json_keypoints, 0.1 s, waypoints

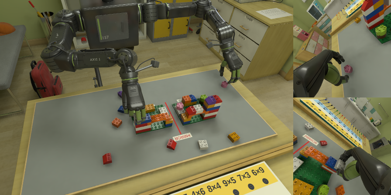R 612 -12 111, 1 -3 -100, 100 -4 2, 25, tips 17 28 124, 25 68 125, 8 68 125, -10 43 56, -22 42 51. L 470 502 65, 1 3 -100, -98 -18 -2, 48, tips 15 -15 124, 24 -78 126, 7 -78 125, -10 -40 66, -22 -39 60. Base. Camera 1051 -123 673, -66 22 -71, 31 95 1
{"right": {"points": [609.9, -8.9, 230.7, 589.2, -11.2, 110.4, 634.2, -13.0, 111.1], "thumb": [16.6, 28.4, 123.7], "index": [24.7, 68.4, 124.8], "middle": [7.9, 68.4, 124.9], "ring": [-10.3, 43.2, 55.8], "little": [-22.1, 42.0, 50.6]}, "left": {"points": [468.2, 498.9, 184.6, 436.3, 495.8, 64.1, 502.8, 508.3, 65.2], "thumb": [14.6, -15.2, 124.0], "index": [23.8, -77.7, 125.7], "middle": [6.6, -78.1, 125.2], "ring": [-9.8, -40.2, 65.8], "little": [-21.6, -39.3, 59.5]}, "base": [0.0, 0.0, 0.000]}

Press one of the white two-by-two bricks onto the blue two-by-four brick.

{"right": {"points": [608.1, -8.9, 216.9, 593.1, -12.0, 96.9, 624.0, -13.2, 97.1], "thumb": [22.1, 66.2, 105.8], "index": [21.5, 48.0, 118.0], "middle": [5.8, 47.9, 116.6], "ring": [-10.4, 43.4, 55.7], "little": [-21.4, 41.2, 51.1]}, "left": {"points": [468.9, 500.2, 184.2, 436.6, 496.7, 63.7, 504.1, 508.6, 64.7], "thumb": [14.7, -14.8, 124.0], "index": [23.7, -78.5, 125.7], "middle": [6.5, -78.7, 125.1], "ring": [-9.9, -40.3, 65.0], "little": [-21.0, -39.7, 58.0]}, "base": [0.0, 0.3, 0.000]}
